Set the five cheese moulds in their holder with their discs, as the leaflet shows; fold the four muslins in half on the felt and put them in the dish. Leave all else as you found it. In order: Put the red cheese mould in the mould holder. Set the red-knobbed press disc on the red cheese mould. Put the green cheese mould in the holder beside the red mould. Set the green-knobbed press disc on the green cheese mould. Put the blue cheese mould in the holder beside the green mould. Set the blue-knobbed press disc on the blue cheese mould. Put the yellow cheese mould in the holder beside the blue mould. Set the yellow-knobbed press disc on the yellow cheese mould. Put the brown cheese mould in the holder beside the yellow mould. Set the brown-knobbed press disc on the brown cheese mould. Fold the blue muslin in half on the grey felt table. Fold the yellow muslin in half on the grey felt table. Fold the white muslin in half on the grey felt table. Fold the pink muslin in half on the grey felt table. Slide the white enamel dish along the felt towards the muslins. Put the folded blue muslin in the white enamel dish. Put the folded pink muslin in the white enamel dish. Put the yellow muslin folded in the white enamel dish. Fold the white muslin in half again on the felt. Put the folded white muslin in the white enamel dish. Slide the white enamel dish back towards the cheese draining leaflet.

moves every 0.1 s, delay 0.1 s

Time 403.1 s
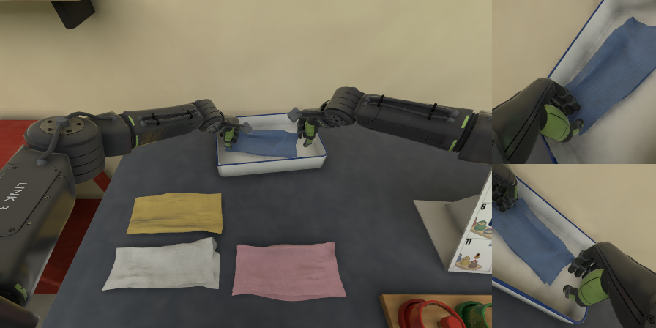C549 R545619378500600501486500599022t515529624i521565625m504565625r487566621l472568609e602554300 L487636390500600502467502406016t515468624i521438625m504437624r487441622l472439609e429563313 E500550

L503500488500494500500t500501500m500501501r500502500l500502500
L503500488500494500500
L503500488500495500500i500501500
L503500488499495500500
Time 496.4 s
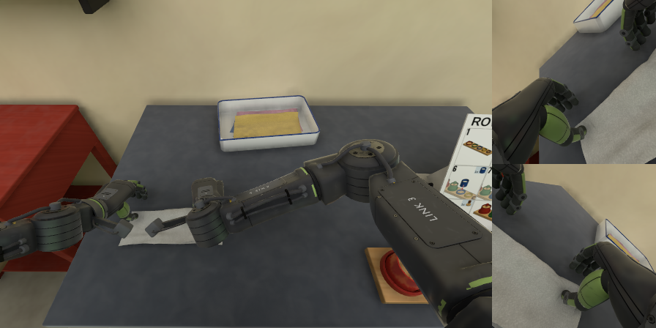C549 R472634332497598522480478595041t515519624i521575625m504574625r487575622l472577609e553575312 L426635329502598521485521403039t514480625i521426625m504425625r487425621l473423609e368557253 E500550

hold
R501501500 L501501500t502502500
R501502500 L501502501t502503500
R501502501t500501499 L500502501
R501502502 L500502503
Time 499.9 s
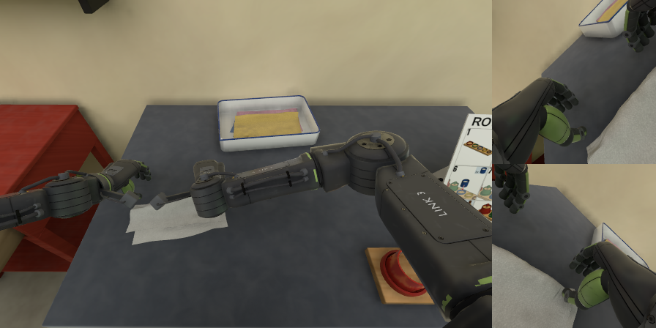C549 R472630343497598521480479596038t515522624i521575625m504574625r487575622l472577609e555570314 L426630342502598521485521403041t515481625i521426625m504425625r487425621l473423609e370556261 E500550

R501490490 L502491485
R502494487e499496501 L502495484
R502499487 L502500483
R502503487 L501503483
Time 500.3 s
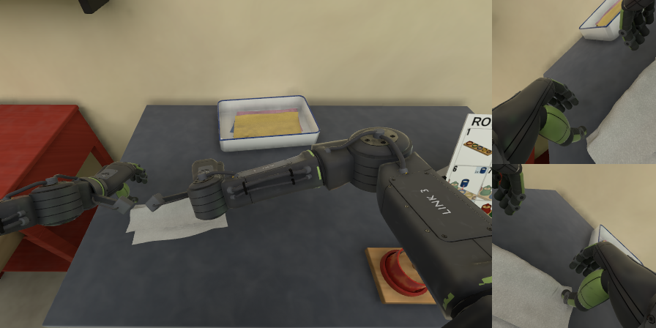C549 R473626340497598521480479596040t515520624i521575625m504574625r487575622l472577609e555569314 L426627336502598521485521403040t515481625i521426625m504425625r487425621l473423609e369555256 E500550

R502506488 L501504484
R502508491 L501505488
R501510495 L501507492
R501511498 L501511495
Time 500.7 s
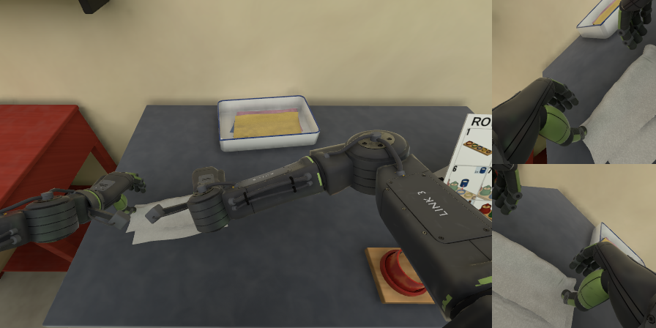C549 R473629335497598521480478595040t515520624i521575625m504574625r487575622l472577609e555571314 L426629330502598521485521403040t515481625i521426625m504425625r487425621l473423609e368555252 E500550

R501511499 L501513497
R501510499 L501512499
R501508498 L501508499
L501504499
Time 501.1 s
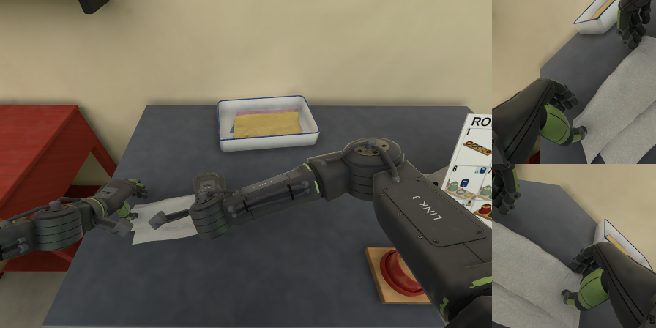C549 R473634335497598521480479596040t515520624i521575625m504574625r487575622l472577609e554574313 L426634329502598521485521403040t515481625i521426625m504425625r487425621l473423609e368556253 E500550

Rt501499501
hold
Rt501497501 Lt501501500
Lt502501500
Re499498501 L501501498
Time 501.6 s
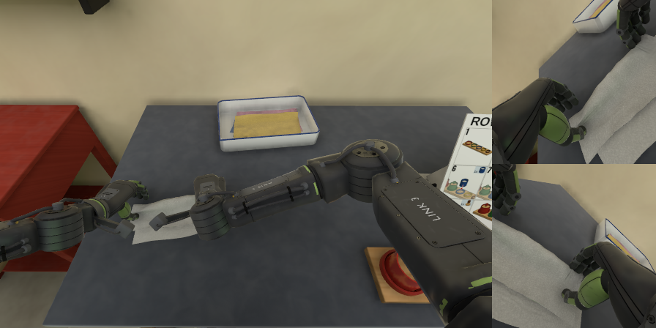C549 R473635335497598521480479596038t514521624i521575625m504574625r487575622l472577609e554575313 L426635329502598521485521403039t514480624i521426625m504425625r487425621l473423609e368557254 E500550

R502502499t501496501 L502501497t502501500
R504502497 L504501496
R505501496t501495501 L505501494t503503500
R506501496 L506501493
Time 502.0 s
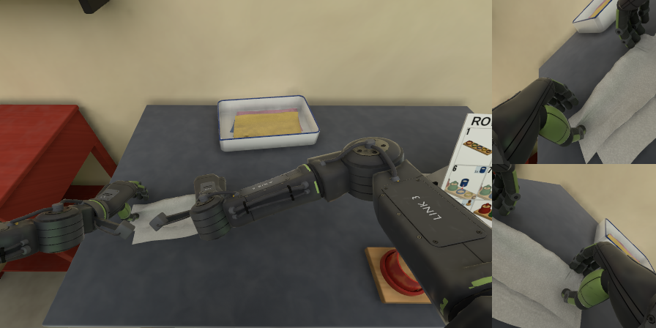C549 R473635335497598521480479596037t515522624i521575625m504574625r487575622l472577609e555574313 L426635328502598521485521403038t514479624i521426625m504425625r487425621l473423609e368557254 E500550

R506501496t499493500 L506500492
R505502495t498492500 L506500492t503505501
R505502495 L506500492t503505501
R506501495t498492501 L506500492t502506501
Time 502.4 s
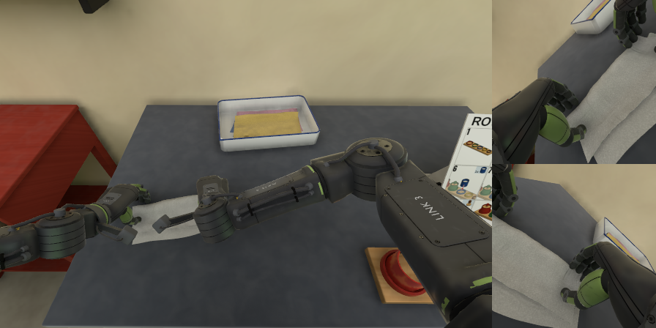C549 R475635333496598521480478595038t517522624i521575625m504574625r487575622l472577609e556574313 L428635326502598521485521403038t515479624i521426625m504425625r487425621l473423609e368557253 E500550

R506501496t497492501 L506501493
R506501496t497492501 L505501493
R506502496 L506501492t502506501
R505502496 L505501493
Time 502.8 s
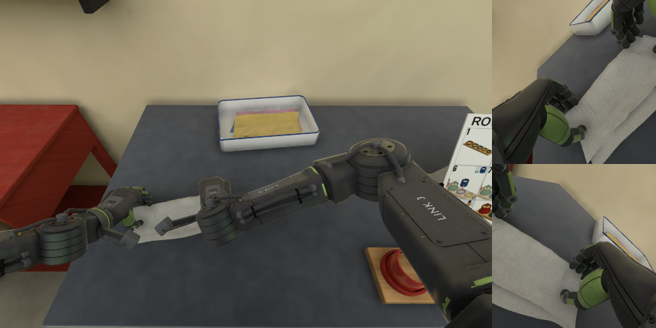C549 R476634332496598521480478595040t516519624i521575625m504574625r487575622l472577609e557574313 L430635324502598521485521403039t515479624i521426625m504425625r487425621l473423609e368558253 E500550

R504502496t497493500 L504501495
L502501496
Rt497493500 Lt502506501
Rt497494500
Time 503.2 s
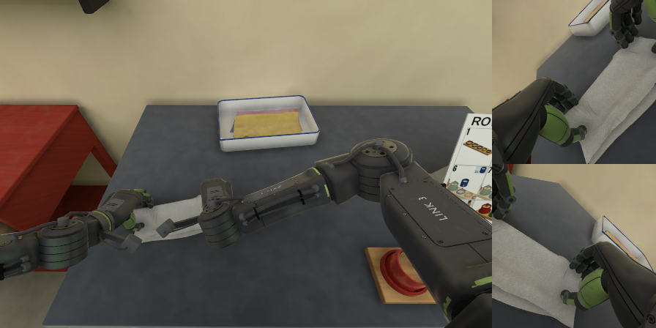C549 R477634331496598521480478596041t516519624i521575625m504574625r487575622l472577609e558574313 L431635322502598521485521403039t515480624i521426625m504425625r487425621l473423609e368558253 E500550

Lt501507501
R502501499t498496500r500497500l500498500 L502500498t500503501r500504500l500504500
R502495499t500506500i500496500m500498500r500494500l500495500 L502494498t500495500i500503500m500502500r500506500l500506500
R502488499t501515498i499492499m500496499e501490503 L501488498500499500500t501488498i500506499m500504499
R501484500498497499500t502521496i499490498m500495499 L500486501498497501500t501484497i500508499m500505499r500504500l500503500
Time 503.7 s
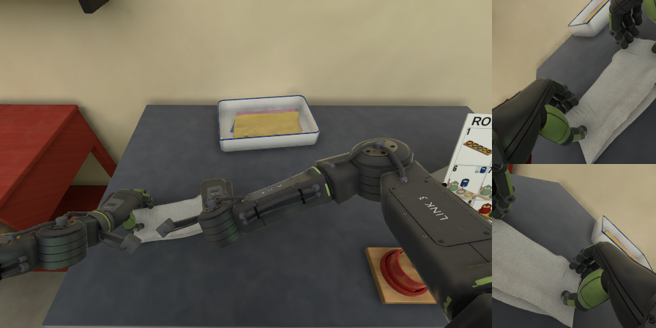C549 R478633331497598521480479596038t515520624i521573625m504573625r487571622l472573609e558574313 L432634321502598521485521403037t515478625i521427625m504426625r487429621l473428609e368557253 E500550

R500486502495494498500t500497500i500502500m500500501r500503500l501503500 L499489502494495501500t499503500i500499500m500500501r500497500l500496500
R499490505493493498500t499490502m500502501 L499492504492494500500t499509501i500496501m500498501r500496500
R499493506493494498500l500503500 L498494505493494500500
R499495503496496499500 L498496503
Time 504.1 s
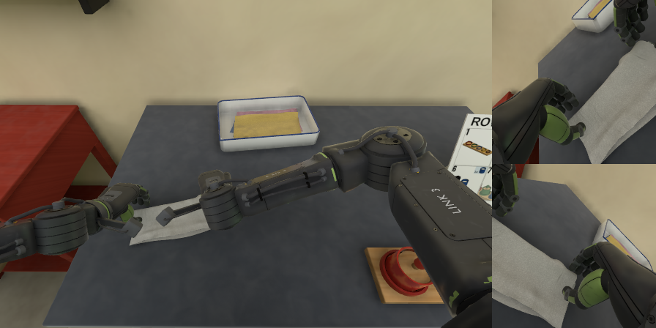C549 R477629333498599513471487595033t515523624i521572625m504572625r487573622l473575609e560569314 L431630323501599512493512401034t515477624i521428625m504428626r487428621l472425609e368556254 E500550

L500498500499499501500
R501499499
hold
R501499499500500500500
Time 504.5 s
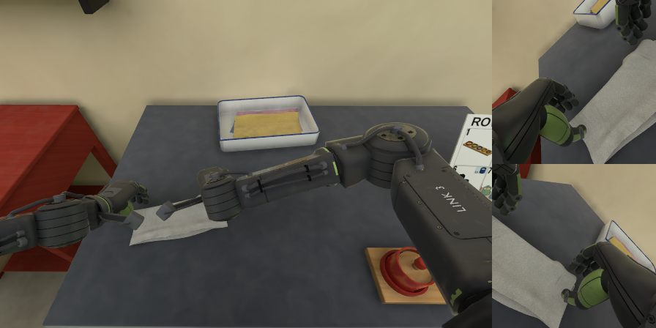C549 R477628333498599511469489594037t515521625i521573625m504573625r487573622l472575609e561567314 L430630323500599510495510401037t515479624i521428625m504427626r487427621l472425609e369556256 E500550

R500499501499499500500 L500499500499499500500
R499499503498499500500 L499499501498498500500
R499499506497498499500 L498499502497498500500
R499499506496497499500 L497499503496497500500
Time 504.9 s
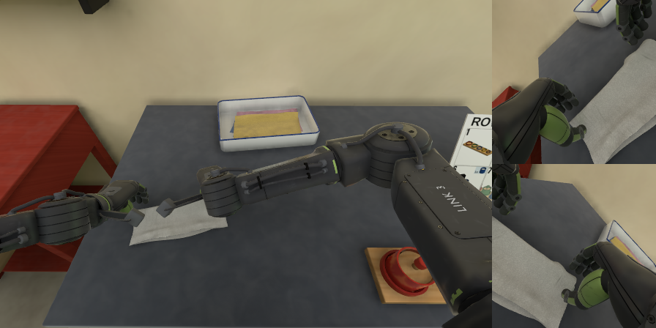C549 R476628334499600508468492594037t515521625i521573625m504573625r487573622l472575609e561567314 L430630324500600508496508400037t515479624i521428625m504427626r487427621l472425609e369556256 E500550

R499499506496497499500 L497499503496497500500
R499500506496497499500 L498499502496497500500
R499500505495497499500 L498500502496496500500
R499501503496498500500 L499501501496496500500
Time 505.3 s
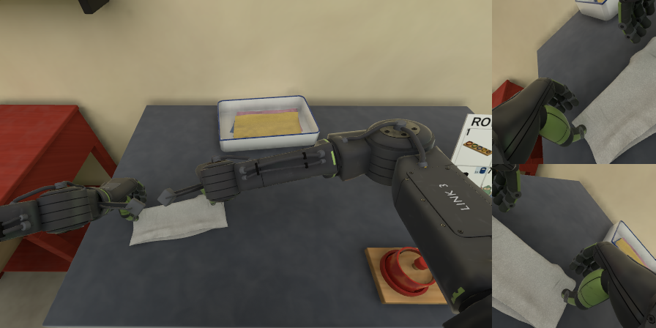C549 R476629337500600502463499593037t515521625i521573625m504573625r487573622l472575609e561565315 L428630325500600501501501400037t515479624i521428625m504427626r487427621l472425609e369556258 E500550

R500503501497498500500 L500502500497498500500
R501506499 L500503500498499500500
R502511499 L500509500499499500500
R501515499 L500513499
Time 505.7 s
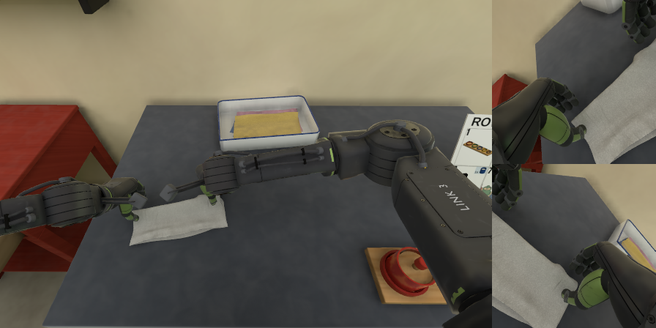C549 R475631337501600497461503592037t515521625i521573625m504573625r487573622l472575609e561566314 L428632325500600497505497400037t515479624i521428625m504427626r487427621l472425609e370556260 E500550

R500513499 L500513499
R501510499 L500509499
R501505499 L501505499
hold
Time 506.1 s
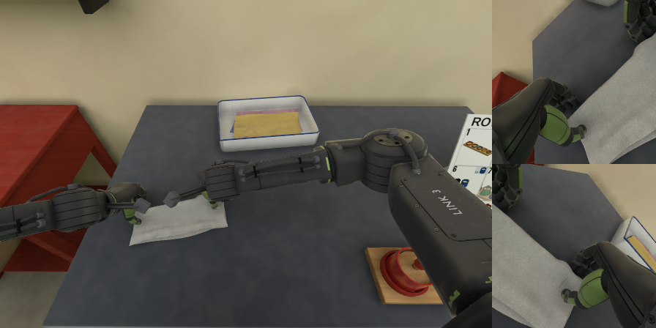C549 R475636337501600498461502592037t515521625i521573625m504572625r487573622l472575609e561570314 L427637325500600497505497400036t515479624i521428625m504427625r487427621l472425609e370558261 E500550

hold
R502501497t500511500i500489500m500489500r500489500l500488500 L501501497t500489500i500511500m500511500r500511500l500512500
R502501496e498497501 L501501496t500495500i500502500m500501500r500506500l500506500
R502501495t500506500i500493500m500493500r500494499l501495500e498497501 L501501494t501488498i500507499m500503499r500506500l500506500
